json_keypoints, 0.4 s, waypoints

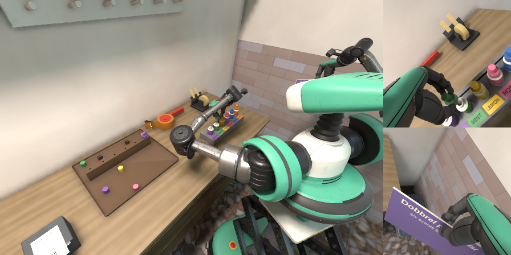R 395 -395 342, 0 0 -100, 94 -33 0, 0, tips 17 39 124, 24 52 126, 8 52 125, -10 43 56, -22 42 51. L 531 113 145, 1 -3 -100, -96 -27 0, 18, tips 15 -30 124, 24 -63 125, 5 -62 124, -10 -43 56, -22 -42 51. Base. Camera -177 538 717, 72 -27 -63, -34 -94 2
{"right": {"points": [394.9, -394.3, 462.2, 385.7, -391.2, 342.2, 404.5, -397.9, 342.3], "thumb": [16.8, 38.8, 124.4], "index": [24.4, 52.2, 125.9], "middle": [8.1, 51.7, 124.9], "ring": [-10.1, 43.1, 55.9], "little": [-21.8, 41.6, 50.8]}, "left": {"points": [529.7, 116.0, 264.6, 512.4, 107.7, 144.6, 548.9, 117.9, 144.6], "thumb": [15.0, -29.9, 124.0], "index": [23.9, -63.3, 125.4], "middle": [5.5, -62.3, 124.3], "ring": [-9.9, -43.4, 55.7], "little": [-21.8, -41.5, 50.9]}, "base": [0.0, 0.0, 0.000]}

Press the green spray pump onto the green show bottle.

{"right": {"points": [394.7, -394.0, 462.6, 385.5, -390.9, 342.6, 404.3, -397.6, 342.7], "thumb": [19.7, 58.9, 116.3], "index": [21.4, 43.2, 121.8], "middle": [5.8, 42.4, 119.6], "ring": [-10.4, 42.5, 56.2], "little": [-21.5, 41.6, 50.8]}, "left": {"points": [528.9, 116.3, 234.2, 518.9, 109.8, 114.3, 541.0, 116.0, 114.3], "thumb": [18.0, -51.5, 116.9], "index": [21.9, -50.3, 120.4], "middle": [5.4, -53.6, 120.6], "ring": [-10.0, -43.6, 55.5], "little": [-21.4, -41.5, 50.9]}, "base": [-0.1, -0.2, -0.001]}
